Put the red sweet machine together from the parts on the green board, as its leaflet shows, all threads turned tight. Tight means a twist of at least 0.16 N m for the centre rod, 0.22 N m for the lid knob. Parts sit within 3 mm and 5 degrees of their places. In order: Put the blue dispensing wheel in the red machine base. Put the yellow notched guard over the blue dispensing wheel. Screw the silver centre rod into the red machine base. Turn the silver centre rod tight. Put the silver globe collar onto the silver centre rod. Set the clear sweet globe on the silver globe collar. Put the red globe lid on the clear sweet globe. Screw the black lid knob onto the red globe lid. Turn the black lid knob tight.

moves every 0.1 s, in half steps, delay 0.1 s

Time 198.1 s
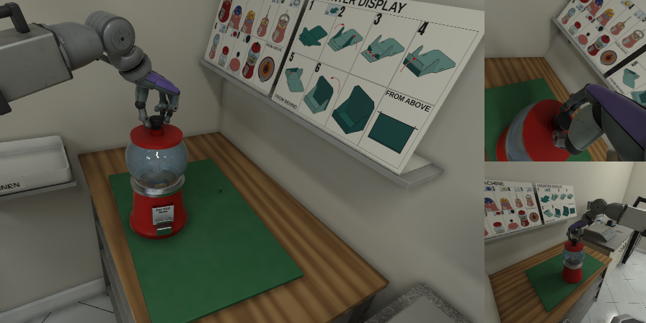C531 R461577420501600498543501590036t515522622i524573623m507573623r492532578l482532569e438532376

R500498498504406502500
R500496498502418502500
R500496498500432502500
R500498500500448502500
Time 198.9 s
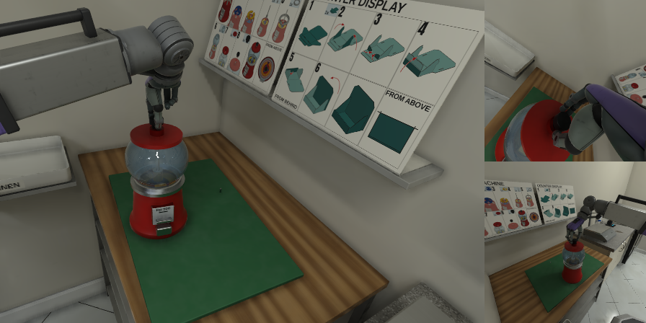C531 R461577420501600500463500593036t515522622i524573623m507573623r491532578l482532570e456532379

Rt500502500i500498500m500498500
Rt500506500i500495500m500495500
Ri500495500m500495500
Rt500501500i500495500m500495500
Rt500499499i500494500m500495500
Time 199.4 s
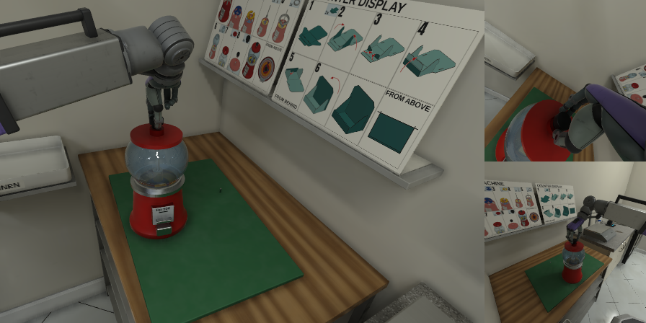C531 R461577420500600500464500593030t515524623i524569623m507569623r491532578l482532570e456532379

Rt500503499i500499500m500499500
Rt501511497i499497499m500497498r500499498l501500499
Rt501519495i499494498m499495497r500499496l501499496
R500500498500504500500t502522494i499491498m499492497l502499496
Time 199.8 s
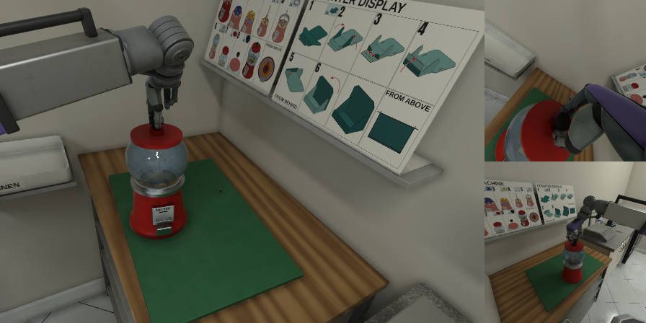C531 R461577420500600500464500593028t515524622i524567623m507567623r492531578l482532570e456532379

R500498500500520500500t502520494r500499496l502499496
R500498500500540500500m500492497r500499496l502500496
R500498500500562500500r500499496l501499496
R500498500500576500500i498491498r500499496l501499496
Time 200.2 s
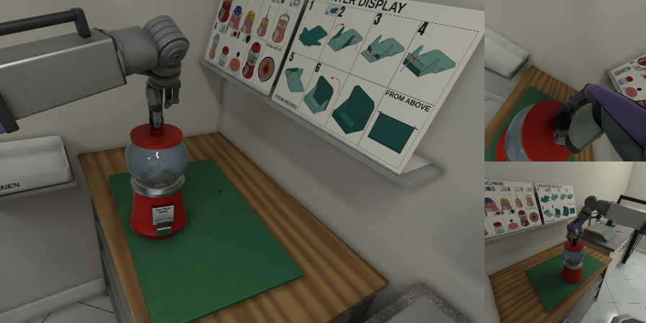C531 R461577420500600500482500598026t515525622i524567623m506567622r492530573l484531564e450532376

R500498498500590500500r500499496l500499496
R500498498500600498500
R502500498502606498500i499491498r500499496l500500498
R502500498502610498500r500499496l500501498
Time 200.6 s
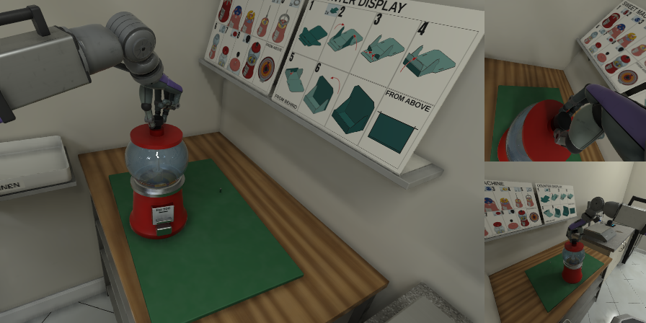C531 R461577420499600499544501590026t514525622i523567623m506567622r492529569l483530559e434532376

R500498498500610498500
R500498498498610498500r500500496
R502500498498608498500
R502498496500602498500
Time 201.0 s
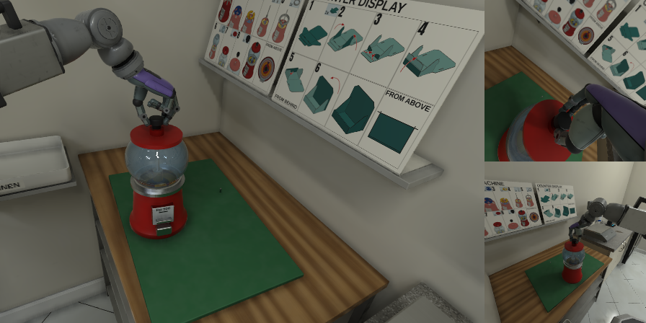C531 R461577420499600500594501534026t514525622i524567623m506567622r492528565l483531557e423532388

R500498496500594498500
R500498496498584498500
R500498496498576500500
R500498498498572500500
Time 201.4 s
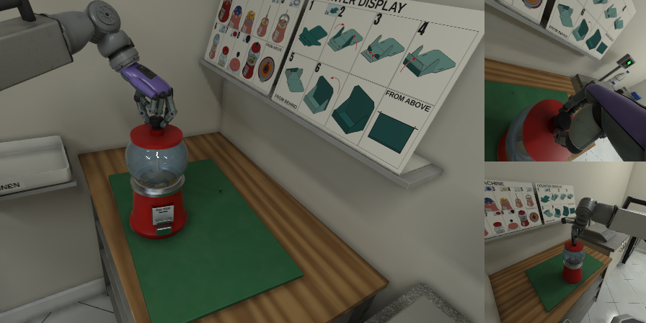C531 R461577420500600501596500471026t514526622i524567623m506567622r492528565l483531557e422532403

R500498496498570500500
R500498496498566502500
R500498496500560502500
R500498496500550500500t504519494i498490497r500501498l501500500
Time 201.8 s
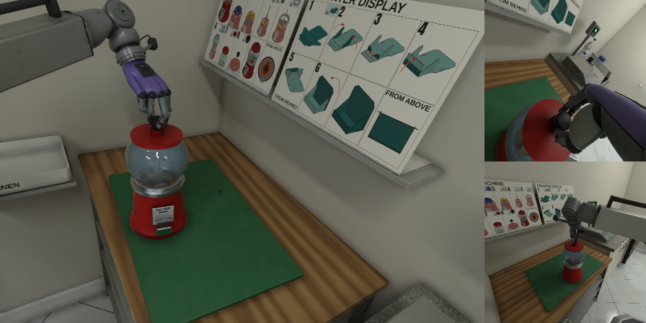C531 R461577420500600501572501430026t515525622i524567623m506567622r492528565l483531557e427531415

R500498496498530500500
hold
hold
R500498498500496500500t502514496i499492498m500494498
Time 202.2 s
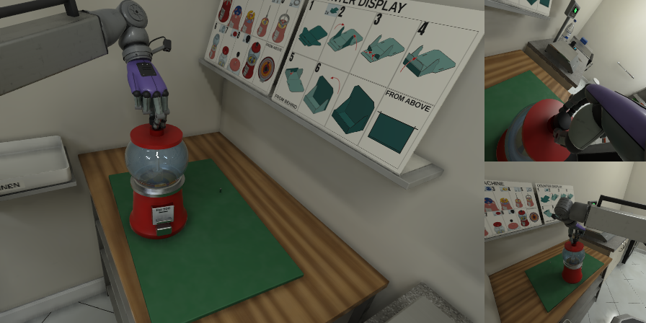C531 R461577419500600500558500418026t516525622i523567623m506567622r492529564l483531556e430532418

R500498498500494500500t500505499i500497500m500498500r500500499
R500498496500492500500t500499500i500501500m500501500r500499500
R500498496500490500500r499500500
R502498498500476500500t499499500i500501500m500501500r500501500
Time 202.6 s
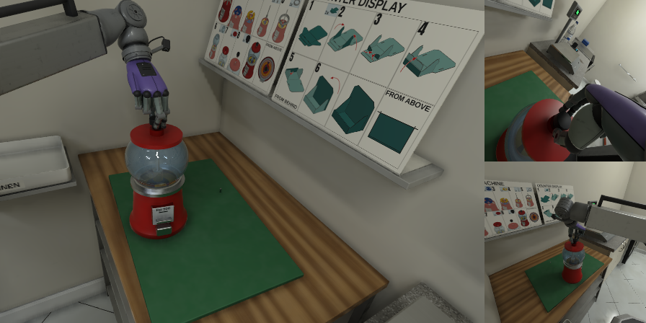C531 R461577419500600500561500421029t516524622i524569623m506568623r493528565l483531556e429532417

R502498498502460500500m500501500r500501500
R500498498502448500500t499498500i500502500m500503500r500500499
R500498498500440500500
R500498498500434500500
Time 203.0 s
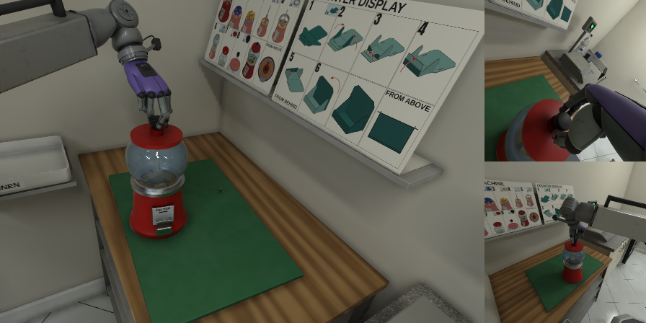C531 R461577420499600500581501442033t515522622i524570623m506570623r493529565l484531556e424532409

R502498498502430498500i500501500m500502500r500500504l500499504
R502498498502428498500i500502500r500499506l499500508
R500498498502424500500r499502509l499500506
R500498498502414500500r499502506l499502509
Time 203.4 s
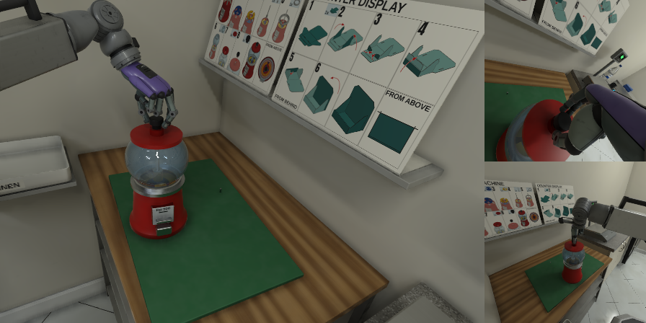C531 R461577420500600500599500488036t515521622i524572623m506572623r493528570l483530562e421532396

R500498498502404500500t500501500r499501504l500501506
R500498498502398500500r500501504l500502506
R500498498502394500500r500501503l500501502
R500498498502392500500l500501502
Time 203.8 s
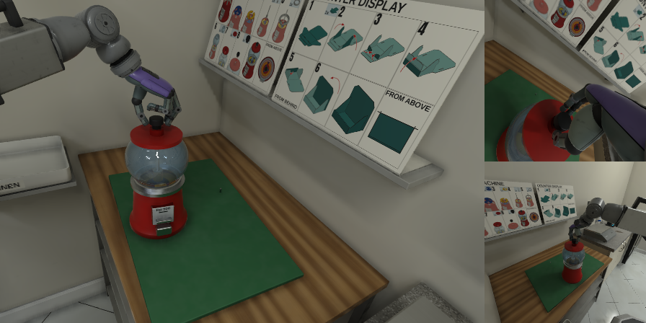C531 R461577420500600499585501553035t515522622i524573623m506573623r492531577l482532569e427532381

R500498498502392500500l500500502
R500498500502394500500
R500498500502398502500
R500498500502408502500
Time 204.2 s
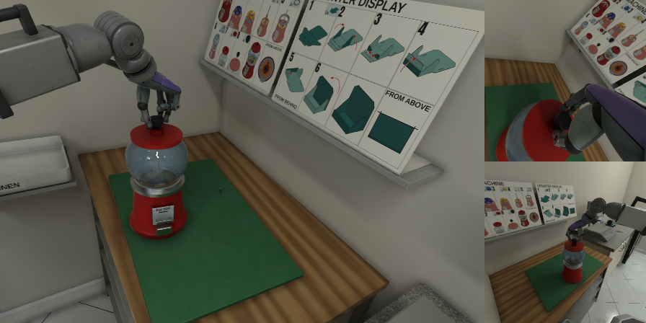C531 R461577420501600499526501597035t515522622i524573623m506573623r492531578l482532570e442532375

R500498498502418502500
R500498498502432504500
R500498498500448504500t499500500
R500498498500470502500
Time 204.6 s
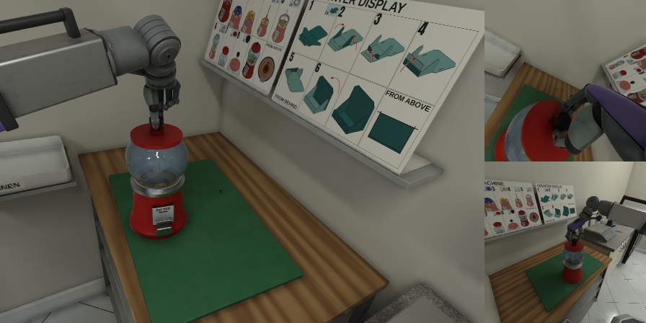C531 R461577420501600500472500596035t515522622i524573623m506573623r492531578l482532571e454532378

R500498498500488502500
hold
hold
R498498500500500500500t500502500m500499500
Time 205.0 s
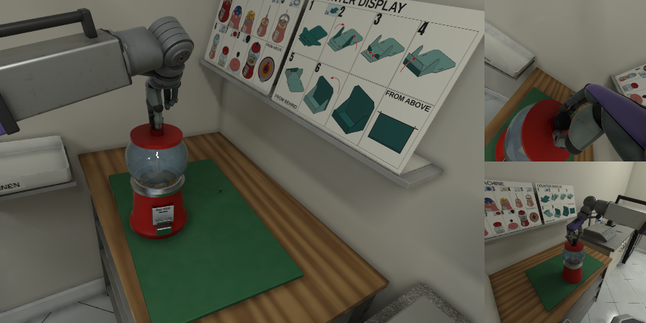C531 R461577420500600500464500593035t515522622i524573623m506573623r492531578l482532571e456532379

Rt500505500i500496500m500496500
Rt500502500
R500498498t500500499i500496500m500496500
Rt500500499i500496500m500496500
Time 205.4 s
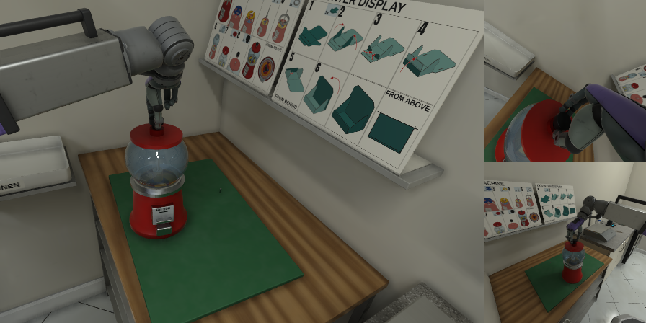C531 R461577420500600500464500593031t515523622i524569623m506569623r492531578l482532571e456532379

Ri500496500m500496500
Ri500496500m500496500
Rt501504500i500499500m500499500
Rt501511498i499497499m500497499r500499497l501500498
